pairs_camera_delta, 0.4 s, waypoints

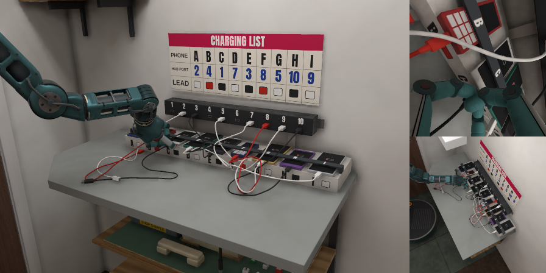R -121 20 1287, 49 43 76, 85 -44 -29, 10, tips 0 -12 135, -9 -5 123, -15 9 138. Base. Camera 491, -3 -94 -33

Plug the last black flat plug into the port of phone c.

position x=+5 y=-4 z=+8 rotation rx=-1.2 ry=+0.9 rz=-3.8 grip=-10 thumb thumb_x=+0 thumb_y=+13 thumb_z=-8 index index_x=+1 index_y=+1 index_z=+2 middle middle_x=+23 middle_y=-11 middle_z=-21 | base forward=+0 left=+0 turn_left=+0.0
